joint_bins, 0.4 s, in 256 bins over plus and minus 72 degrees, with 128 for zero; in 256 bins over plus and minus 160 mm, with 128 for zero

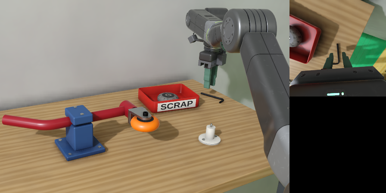R joints 16 67 21 0 92 -43, 753 -270 48, 0 -1 -100, 45 -89 0, 28. Torso joints 380. Base. Camera -215 488 476, 82 -43 -37, -45 -89 4

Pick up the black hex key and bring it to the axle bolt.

128 129 133 129 121 129 66 128 128 128 128
